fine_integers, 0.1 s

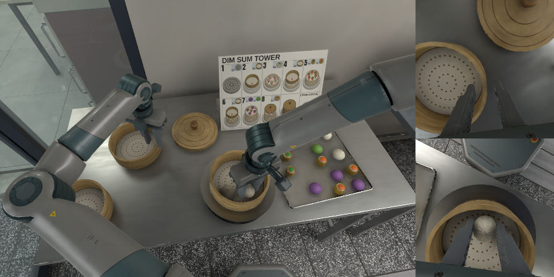R 404 138 118, -1 0 -100, -44 90 0, 39. L 604 460 96, 0 0 -100, -31 -95 0, 34. Base. Camera 122 256 802, 57 1 -82, 0 -100 -1
40429,13762,11782,7012,-30556,-24,3886,60361,45976,9616,30991,-4970,51,3439,0,0,0

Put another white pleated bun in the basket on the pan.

40395,13701,8688,7032,-30588,-42,3779,60366,45960,9615,30986,-4971,49,3439,-6,19,0
